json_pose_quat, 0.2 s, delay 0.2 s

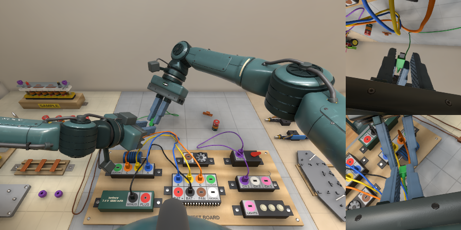R 479 57 937, -56 43 -71, 61 79 0, 12. L 458 75 922, 65 -51 -56, 61 79 0, 25. Base. Head 0 43. Camera 112 0 1295, 73 0 -68, 0 -100 0
{"right": {"position": [0.479, 0.057, 0.937], "rotation": [0.363, -0.300, -0.873, -0.124], "gripper": 0.012}, "left": {"position": [0.458, 0.075, 0.922], "rotation": [0.443, 0.287, 0.836, -0.151], "gripper": 0.025}, "base": [0.000, 0.000, 0.000], "head": [0.000, 0.752]}

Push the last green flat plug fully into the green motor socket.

{"right": {"position": [0.488, 0.041, 0.940], "rotation": [0.316, -0.261, -0.906, -0.106], "gripper": 0.000}, "left": {"position": [0.453, 0.105, 0.925], "rotation": [0.391, 0.289, 0.864, -0.132]}}
